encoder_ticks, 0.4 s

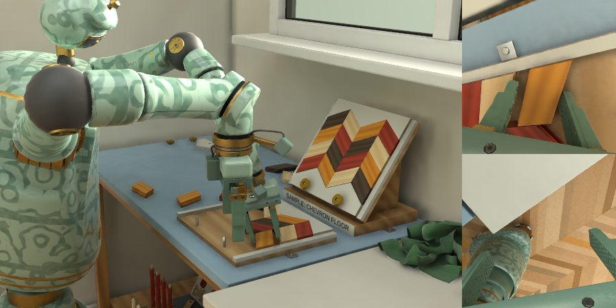R joints -4 115 21 118 142 -97 64, 415 -383 216, 0 0 -100, 0 -100 0, 110. L joints 128 -18 -143 81 131 -43 172, 533 -63 41, 25 -3 -97, -96 14 -26, 48. Torso joints 235. Base. Camera 280 -1357 628, 13 95 -29, 99 -13 0
1999,3355,2282,3390,3659,944,2773,110,3505,1841,421,2973,3533,1564,4010,48,235,0,0,2048

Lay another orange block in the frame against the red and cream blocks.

1996,3355,2283,3390,3657,945,2772,110,3473,1871,439,2941,3511,1529,4001,48,235,0,0,2048
